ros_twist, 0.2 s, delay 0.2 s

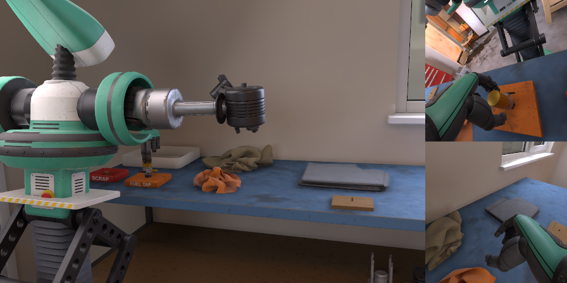R 520 -383 210, 51 28 -82, 49 -87 0, 26, tips 15 18 124, 15 75 125, 6 43 74, -10 40 66, -21 39 60. L 476 8 97, 1 -2 -100, 87 50 0, 45, tips 14 -19 124, 24 -78 125, 6 -79 125, -10 -41 61, -22 -40 56. Base. Camera -859 -789 429, 92 36 -18, 36 -93 -4

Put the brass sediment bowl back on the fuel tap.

right_twist: {linear: {x: 0.000, y: 0.000, z: 0.000}, angular: {x: 0.00, y: 0.00, z: 0.00}}
right_gripper: {position: 0.026}
right_thumb: {thumb_x: 0.000, thumb_y: 0.000, thumb_z: 0.000}
right_index: {index_x: 0.000, index_y: 0.000, index_z: 0.000}
right_middle: {middle_x: 0.000, middle_y: 0.000, middle_z: 0.000}
right_ring: {ring_x: 0.000, ring_y: 0.000, ring_z: 0.000}
right_little: {little_x: 0.000, little_y: 0.000, little_z: 0.000}
left_twist: {linear: {x: -0.001, y: 0.003, z: 0.005}, angular: {x: 0.02, y: 0.03, z: 2.00}}
left_gripper: {position: 0.043}
left_thumb: {thumb_x: 0.000, thumb_y: 0.000, thumb_z: 0.000}
left_index: {index_x: 0.000, index_y: 0.000, index_z: 0.000}
left_middle: {middle_x: 0.000, middle_y: 0.000, middle_z: 0.000}
left_ring: {ring_x: 0.000, ring_y: 0.000, ring_z: 0.006}
left_little: {little_x: -0.001, little_y: 0.001, little_z: 0.007}
cmd_vel: {linear: {x: 0.000, y: 0.000}, angular: {z: 0.00}}
